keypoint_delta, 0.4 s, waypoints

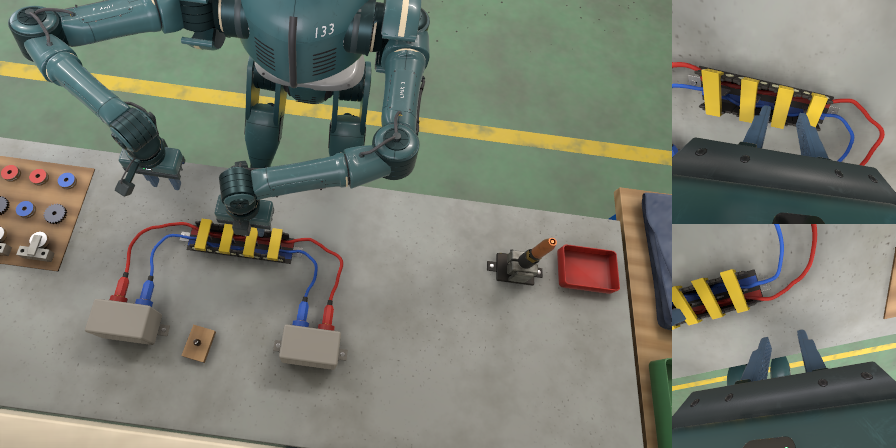R -326 953 475, -1 100 1, -99 -1 14, 38. L -144 1010 391, 0 100 0, 99 0 -13, 38. Base. Camera 1919, 4 93 37, 100 -5 0

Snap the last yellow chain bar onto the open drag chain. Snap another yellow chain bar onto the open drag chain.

R500500500 L527448551499500501499499501 B500500500
